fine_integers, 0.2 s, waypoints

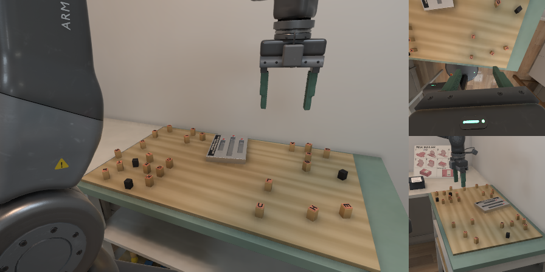R 398 -297 287, 0 0 -100, -2 -100 0, 74. Camera -87 -232 423, 89 20 -41, 20 -98 -4
39817,-29672,28650,-31395,318,41,7388

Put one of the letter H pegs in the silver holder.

39425,-31203,27296,-31318,2234,-87,3388
